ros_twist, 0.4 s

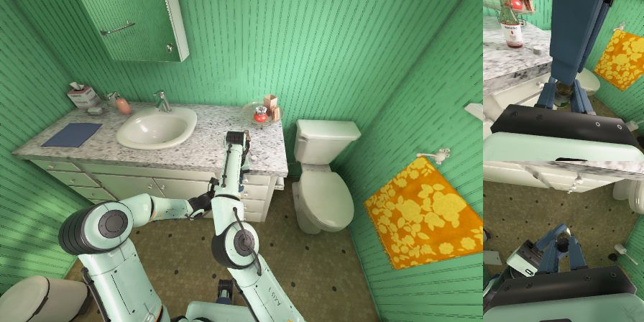R 429 60 94, 0 0 -100, 29 -96 0, 23. L 434 55 44, 68 -68 -27, -71 -70 0, 31. Camera 34 7 672, 66 6 -75, 8 -100 0

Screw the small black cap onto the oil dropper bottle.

right_twist: {linear: {x: -0.001, y: -0.002, z: -0.001}, angular: {x: 0.00, y: 0.00, z: 0.00}}
right_gripper: {position: 0.045}
left_twist: {linear: {x: 0.001, y: -0.002, z: 0.002}, angular: {x: 0.00, y: 0.00, z: 0.00}}
left_gripper: {position: 0.000}
